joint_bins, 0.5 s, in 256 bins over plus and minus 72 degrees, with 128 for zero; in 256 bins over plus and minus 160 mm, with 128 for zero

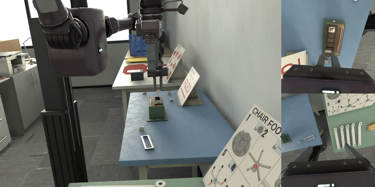R joints -4 136 18 117 -74 45 134, 391 -329 1182, 0 0 -100, 0 -100 0, 110. L joints 102 68 -117 128 -74 -7 66, 349 265 923, 1 0 -100, -99 -14 -1, 19. Torso joints 769. Base. Camera 464 -1046 1313, -16 94 -30, 99 14 -6

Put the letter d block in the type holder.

128 128 128 128 128 128 128 255 126 131 124 128 132 124 124 0 128 128 128 128
